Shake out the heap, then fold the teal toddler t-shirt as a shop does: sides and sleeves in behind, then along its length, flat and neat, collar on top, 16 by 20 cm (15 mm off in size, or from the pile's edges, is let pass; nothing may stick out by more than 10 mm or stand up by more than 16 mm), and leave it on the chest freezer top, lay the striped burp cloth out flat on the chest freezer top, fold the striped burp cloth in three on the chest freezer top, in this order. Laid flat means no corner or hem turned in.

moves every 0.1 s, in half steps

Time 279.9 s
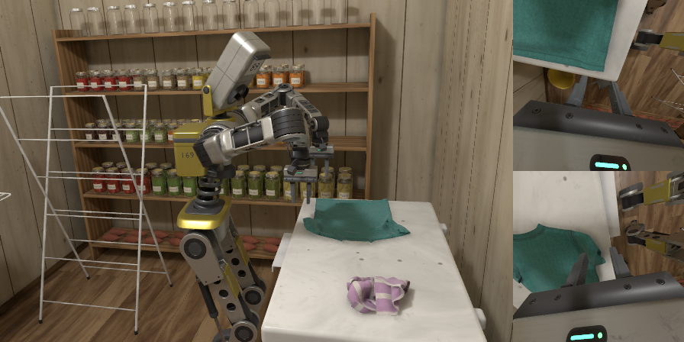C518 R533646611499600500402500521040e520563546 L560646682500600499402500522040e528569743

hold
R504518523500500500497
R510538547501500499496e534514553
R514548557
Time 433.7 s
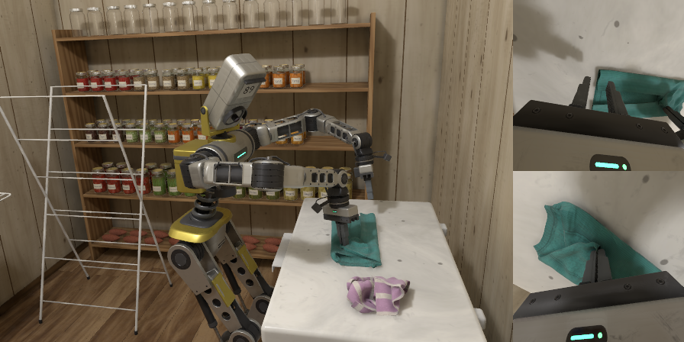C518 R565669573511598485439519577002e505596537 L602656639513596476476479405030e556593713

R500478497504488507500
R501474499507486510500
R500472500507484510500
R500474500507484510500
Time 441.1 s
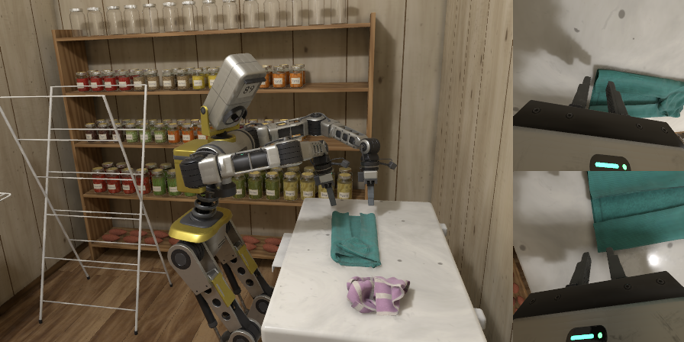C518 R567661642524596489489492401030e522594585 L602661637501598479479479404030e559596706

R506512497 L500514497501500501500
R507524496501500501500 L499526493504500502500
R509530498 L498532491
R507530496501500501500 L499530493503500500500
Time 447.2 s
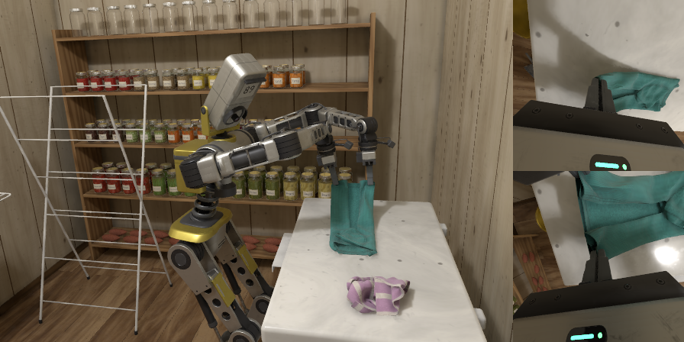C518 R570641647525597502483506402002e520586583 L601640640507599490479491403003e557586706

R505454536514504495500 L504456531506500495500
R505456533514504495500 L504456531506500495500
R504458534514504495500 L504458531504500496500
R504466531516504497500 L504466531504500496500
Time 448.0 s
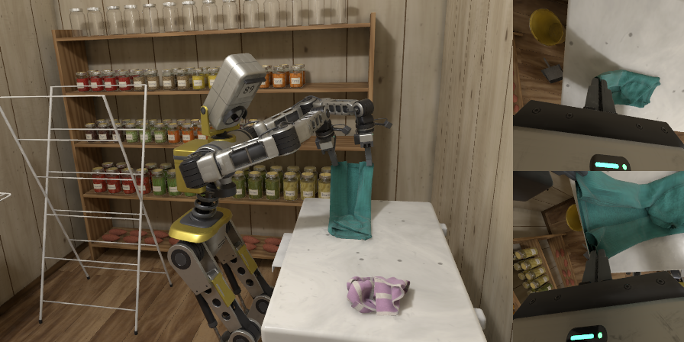C518 R572627660531593521479528406002e519583586 L603627653513599496478499402003e553580713

Le497496503
hold
hold
hold
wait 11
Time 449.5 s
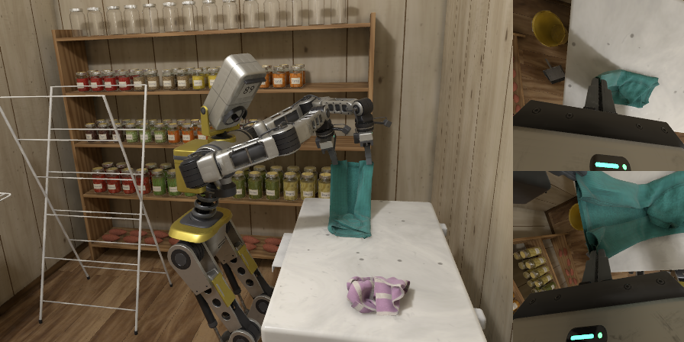C518 R572626661531592522479530407002e519584586 L603626654514599497478500402003e552579713

R494502478 L495502480503500500500
R490502456 L491504457507500499500
R489502443501498501500 L487504444509500498500
R487504444503498503500 L486502445509498498500
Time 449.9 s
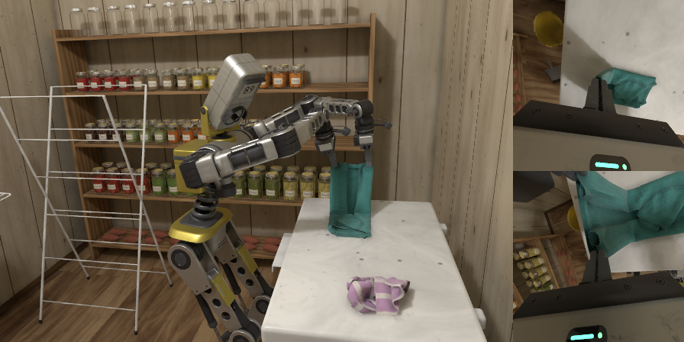C518 R570627653531592523479530407002e519583578 L601627647515599501478504402003e554578707

R486504448 L486502448510498499500
R487504447501498501500 L487504447510500499500
R488506451501498501500 L490508450509500498500
R491508457503500503500 L491510457509500498500
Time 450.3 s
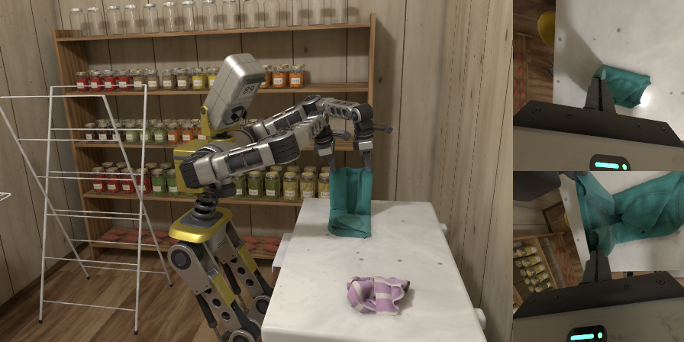C518 R568628642530592524480531407002e517584566 L598628636516598508479511403003e556577695

R491510460504500502500 L491510460509500498500
R489512458 L491510460509500498500
R491512457503500500500 L491512457510500499500
R492512459504500502500 L491512460510500499500
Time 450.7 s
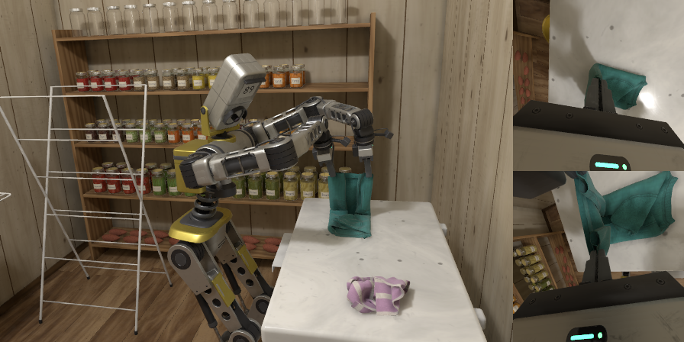C518 R565630634529592527480533408002e515587556 L596630627517597515479518404003e556577684

R492514461 L492514461509500498500
R492518464 L492518464506500497500
R492522467499498501500 L492522464506502497500
R493522466500498503500 L493522466506502497500
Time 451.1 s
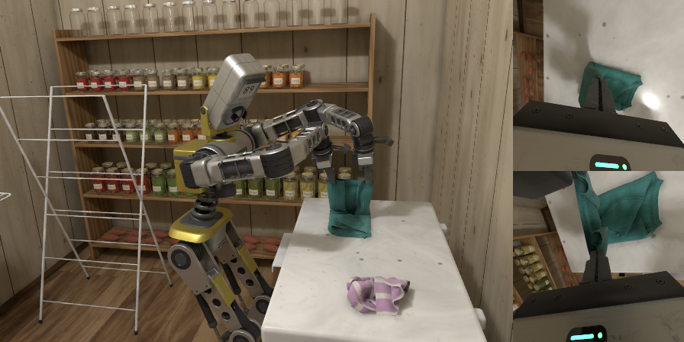C518 R564633627529592528480534408002e512590548 L595633620518596519480523405003e555579674

R493520466 L493520466507500499500
R493522466 L493522466
R493528466500500503500 L492526464504500499500
R492532464 L492532464506500497500
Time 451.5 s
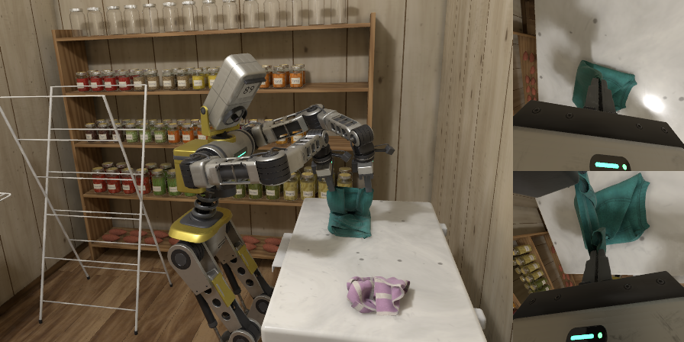C518 R562639618527592528480534408002e509593542 L593638612519595523480527406003e554582665

R492534464 L492536464
R493532466501500501500 L493532466504500499500
R497520479 L497520479
hold
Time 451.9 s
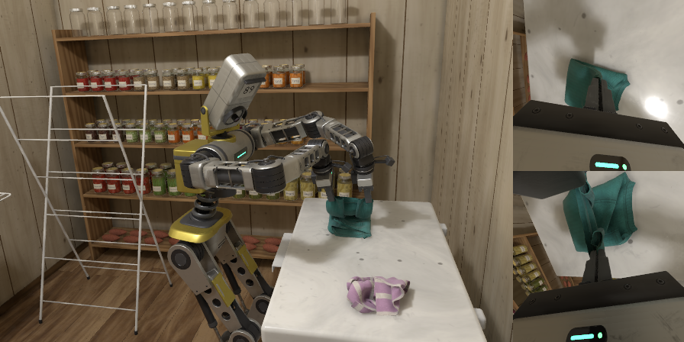C518 R561645612526592529480534408002e505597537 L591645605520594527480531407003e552587656

hold
hold
R500500500
hold
R499506496 L499506496
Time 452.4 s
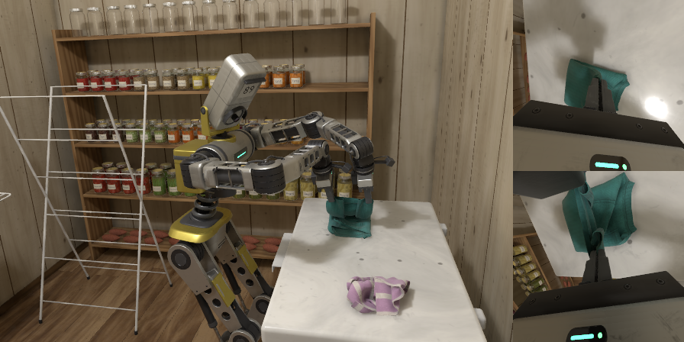C518 R561645612526592528480534408002e505597537 L592645605520594527480530407003e552587656

R496514490501498501500 L496516490
R497522484 L497524484
R497526484 L497524484
R497526484501500501500e492504491 L495526483
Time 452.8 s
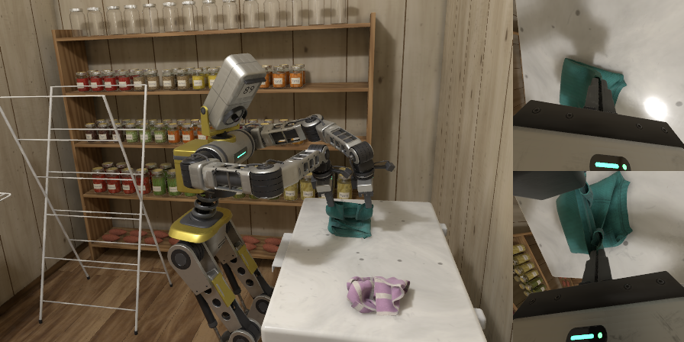C518 R560648609525592529480534408002e504600535 L591648603520594527480530407003e551589653

R497524484e492504491 L495524483
R497526484501500501500e492510491 L495528483
R497532484500500503500e493520490 L497532481e490516477
R497534484500498503500e492524488 L497536481
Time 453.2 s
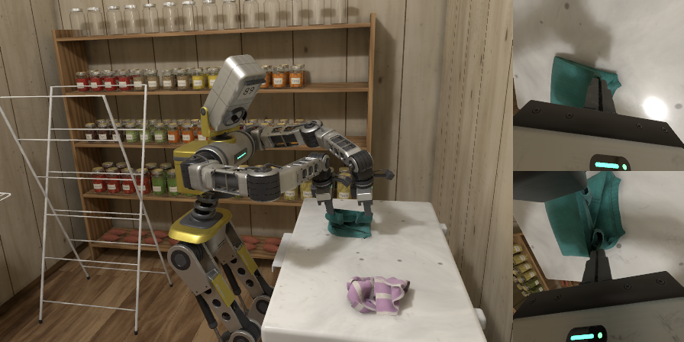C518 R559655606523593529480534408002e502602533 L590655599520594527480531407003e550594649

R497534484e493516493 L497534484
R498536486501500501500 L496534487
R499528490501500501500 L499530490
R499522493501500501500 L499520493501502499500
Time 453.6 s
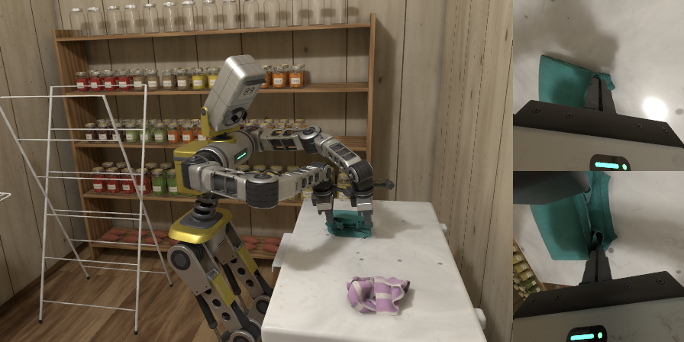C518 R559662603522593530480534408002e501605531 L589662596520594527480531407003e548599645

R497524494500500503500 L497524494
R499518496 L499520496500500500500
R499510499
hold
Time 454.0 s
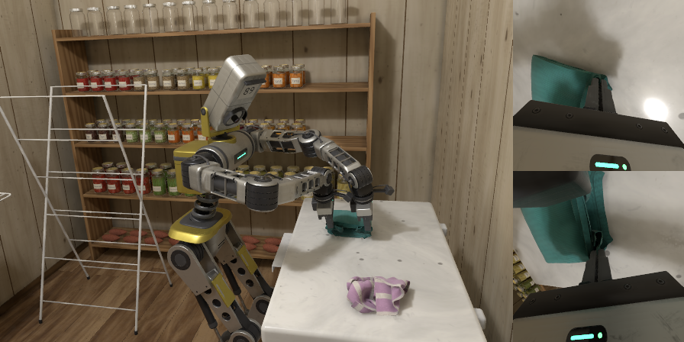C518 R558666602521593530480534408002e501607531 L589666595520594527480531407003e547601644

R500500500
hold
hold
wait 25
R499502496501498501500 L500502494
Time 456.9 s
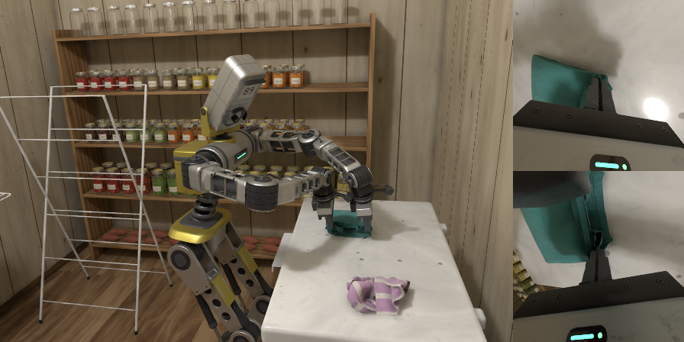C518 R558666602521593530480534408002e501607531 L589666595520594527480531407003e547601644

R498504491 L500504492
R499506487 L499506490
R498506489500500500510 L499506490500500497506
R498504489500500500508 L498504489
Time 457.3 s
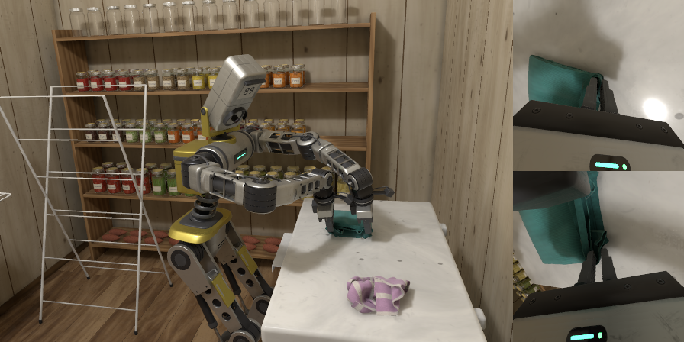C518 R558667600520593530480534408012e499608530 L589667592521594527480531407008e545603641

R498502489500500500506 L498500489500502497510
R498500489 L498500489500502497500
R498500489500500500509 L498500489
R498498486 L496500487497500497500
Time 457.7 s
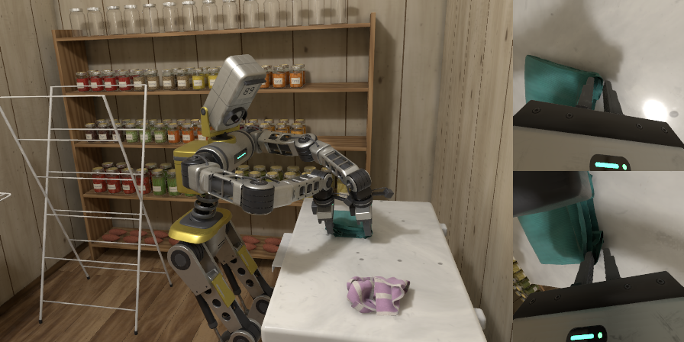C518 R558667597520593530480534408019e498608528 L588667590523594527480531407018e543604639

R497498484 L495498486497500497503
R495496483 L497496484497502497500
R495496483500500500503 L495496483
R498496483 L495498483497500497500
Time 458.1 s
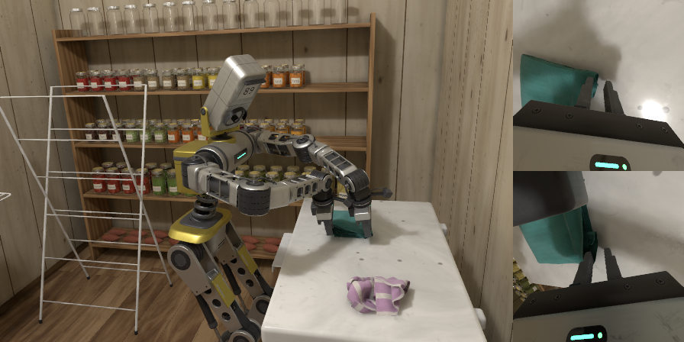C518 R557666593520593530480534408022e495608526 L587666587525594525479530407021e541604637

R498496486500500500509 L495496486497500497510
R498488491 L496488493
R499480499499500499509 L499480499500500500509
R500474503497500500500 L500476503
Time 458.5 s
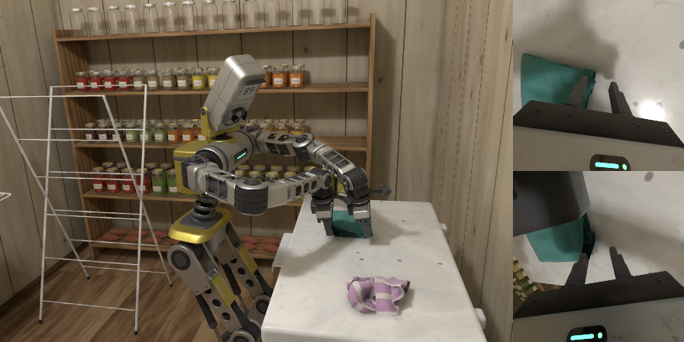C518 R556663592521593530481534408040e494607525 L587663585526594524480529407040e541603636

R500476503 L500476503
R499486501 L500484503
R500496500
hold
hold
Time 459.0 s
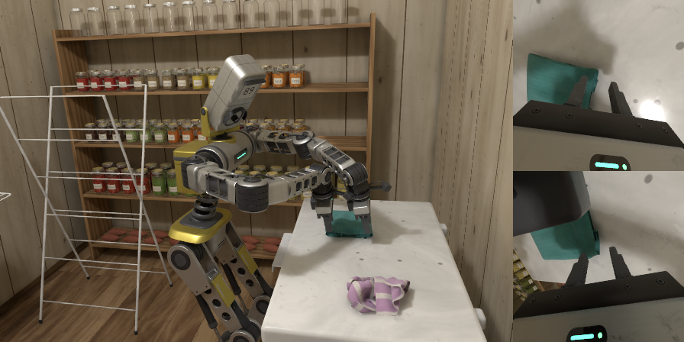C518 R556661592520593529480533408040e494605525 L587660586526594524480529407040e541601637

hold
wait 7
R501510507499500501494 L503512506500500500494
R503522516498500504488 L505522514501500501488
R505528520497500505500 L509528519
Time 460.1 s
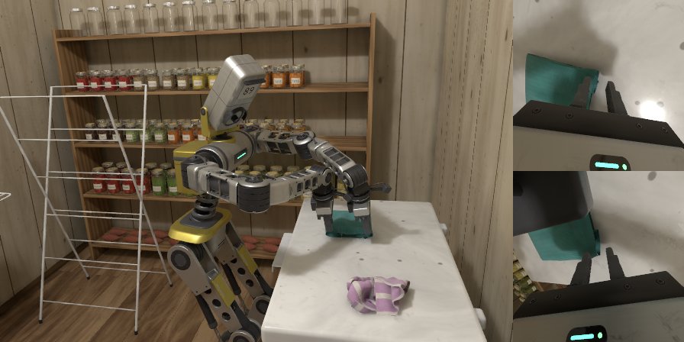C518 R556663594519594529480532407028e496606526 L587663587526594524480530407028e542601638

R505526517497500505500 L508526517503500500500
R502522511 L504522510
R501518504 L501518504
R501516501 L501516501
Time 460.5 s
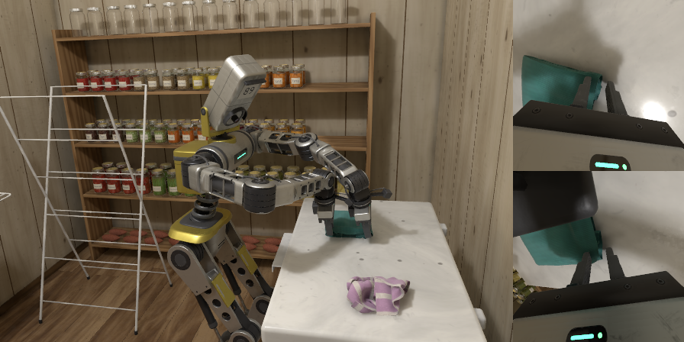C518 R557667596516595527479530407028e499608529 L588667589526593525480531407028e544603639

R503516500500500500497 L501516501500500500497
R501516501 L501516501
R501514501500500500495 L501514501500500500495
R500508503 L501508501
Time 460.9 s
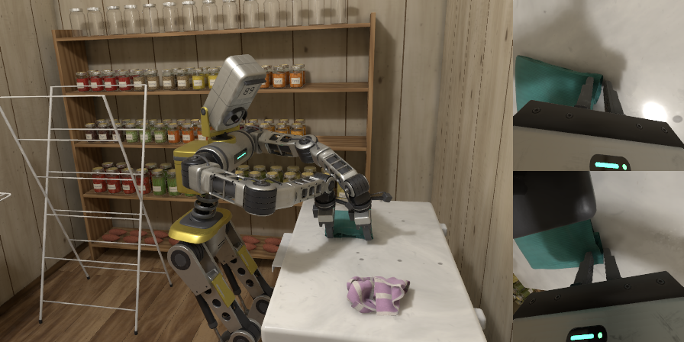C518 R558671596516595527479530407020e499610530 L588671590525593525480531407020e544605639

R500502503500500500495 L501502501500500500495
R501500504 L501498504
R501498504500500500494 L501498504500500500494
R501498504 L501498504
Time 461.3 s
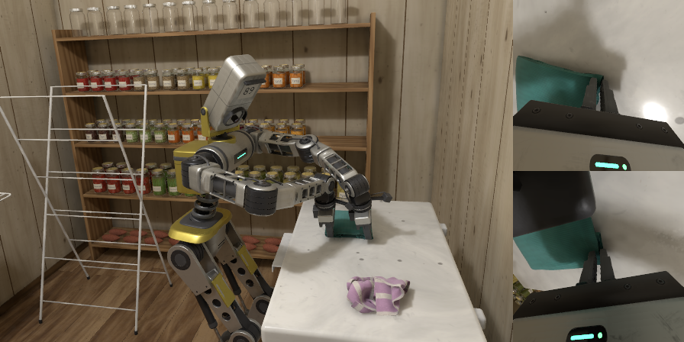C518 R558671597516595527479530407008e500610530 L589671590525593526480531407008e544605640

R501498504501500499497 L501498504500500500497
R501498504 L501498504
R501500504500500500500 L501500504
R501498504 L501500504
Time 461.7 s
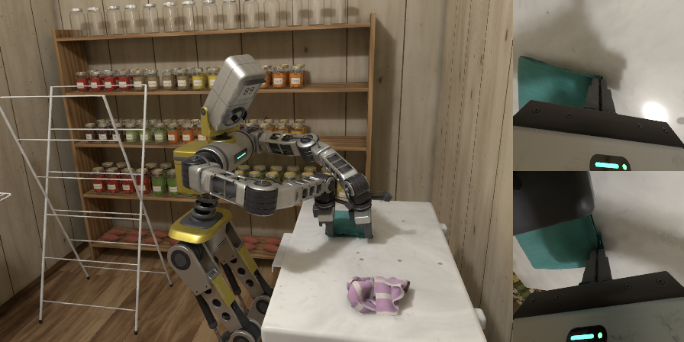C518 R558671598517595528479531407002e500610530 L589671591526593526480531407002e545604641

R501498504 L501498504
L500498503
hold
hold
hold
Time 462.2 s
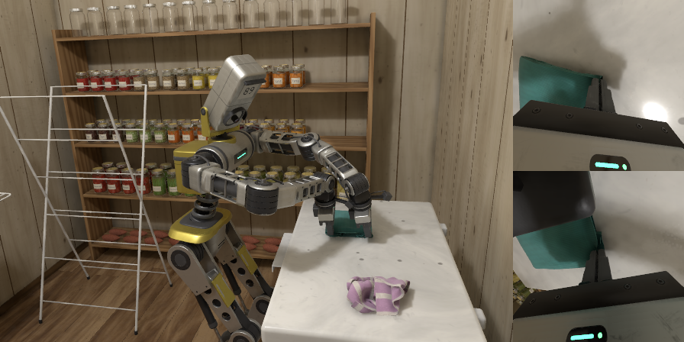C518 R558671599517595528479531407002e500610531 L589670592526593525480531407002e546604642

R501490504 L501490504
R501480507500500497500 L501480507500500503500
R502474509 L502474509
R501474507502502496500 L502476509
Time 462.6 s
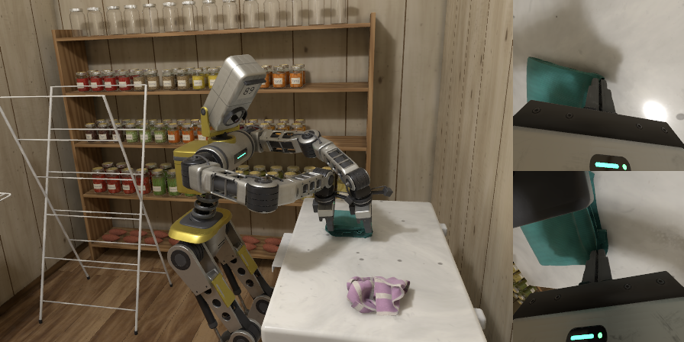C518 R558666600518594528480531407002e501608531 L589666593524594525479531407002e547601644

R502474509 L502476509
R502476509502500496500 L501476507501500501500
R501486507 L500484506
R499496501500500500500
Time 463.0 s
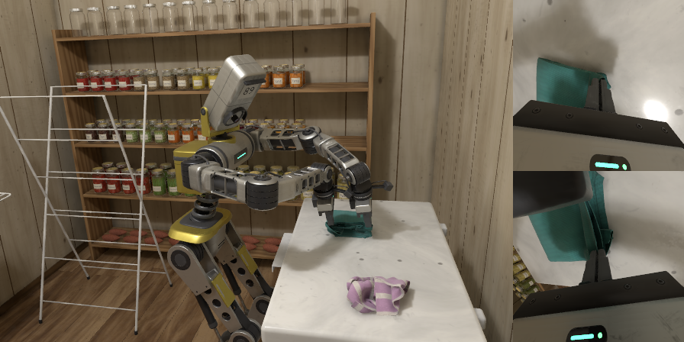C518 R559662602521594528480532408002e501606531 L589662595524594526479531407002e548598645

R500500500
hold
R500500500
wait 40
R501480510500502497500e504484504 L504480510499498501500
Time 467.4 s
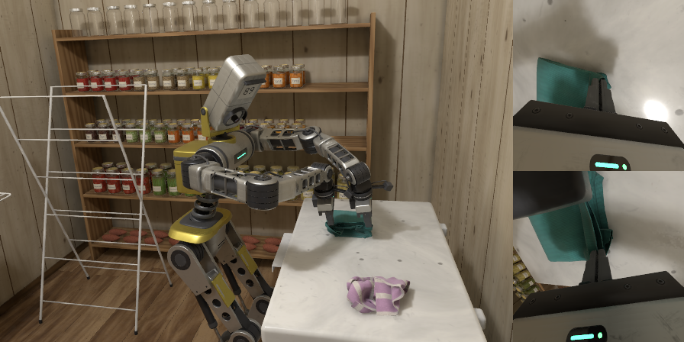C518 R559662601520594528480532408002e501606531 L589663595524594526479531407002e548598645

R505460520499502496500e508472509 L505460520
R506452527499502496500e511472512 L504450526497498503500
R504456526499502496500e512474516 L504456526498498504500
R506454524 L507456526
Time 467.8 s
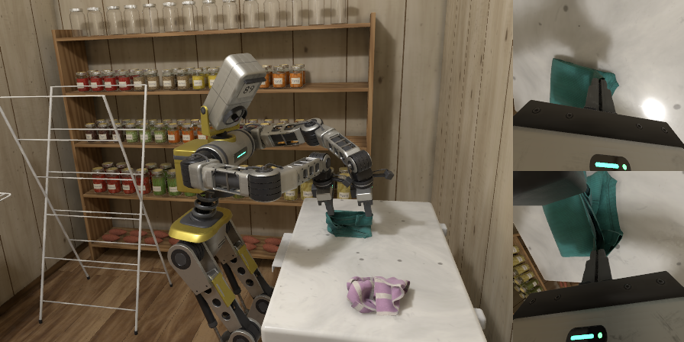C518 R560654606524593527479532408002e503600534 L591653599522594525480529406002e551592651

R506458527 L506460527
R507460529 L507460529
R507462529 L505462530
R507464534 L507462534
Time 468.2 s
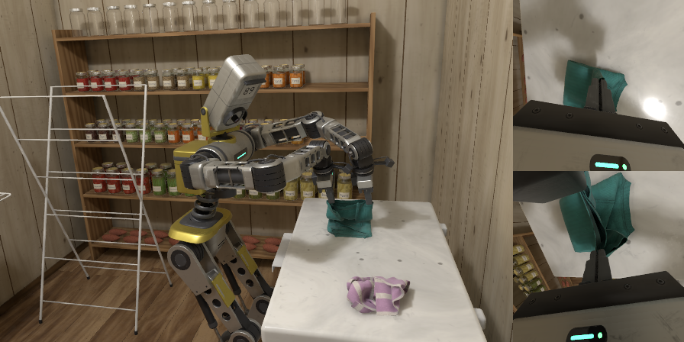C518 R561645612524593527479532408002e506596538 L592645605521594525480529406002e552586658

R508464539 L508464539
R508466541 L508466541
R508466541 L508468541
R509472540 L508472539
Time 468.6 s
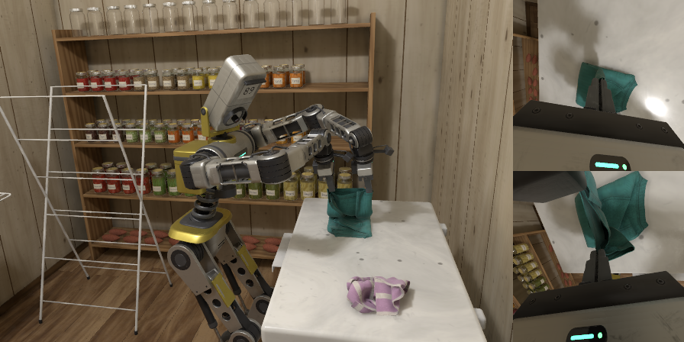C518 R563637621524593527479532408002e510592545 L594638614521594525480529406002e554581667

R509480537 L509478537
R508484536 L508484536
R507484537 L508484536
R507484537 L507484537
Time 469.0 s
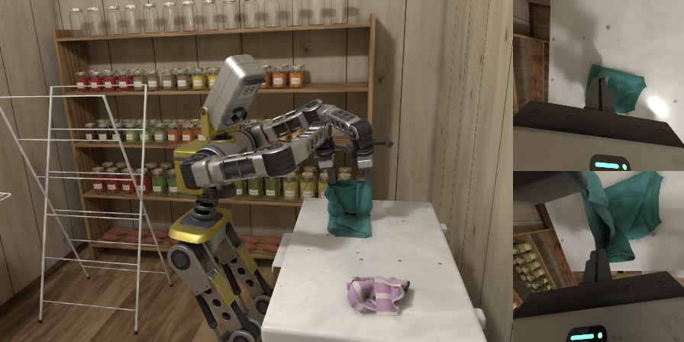C518 R564634628524593527479532408002e514589553 L595634621521594525480529406002e555578674

R507486534501500499500 L507486534
R506498522 L504498523e500490521
R504512507 L502512509
R498522483 L497522484
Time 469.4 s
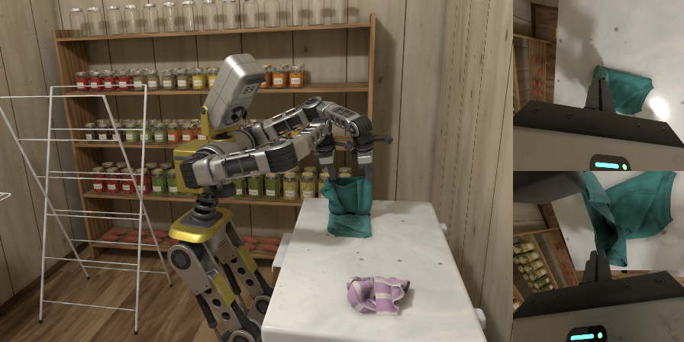C518 R566633633524593528480533408002e515589557 L597633627521594525480529406002e555576679

R491528463 L493528463
R490528453 L490526450
R490526453 L488528451
R492530459 L491530460
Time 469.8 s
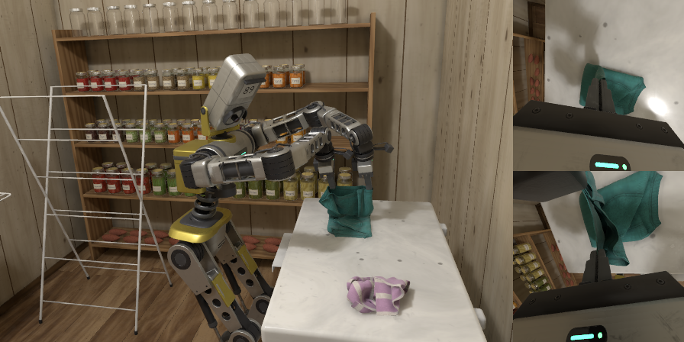C518 R564638625525593528480533408002e512592548 L595638618521594525480529406002e555580670

R492534464 L492534464
R493534466 L495534467
R493530468 L495532470
R495520480 L495518480
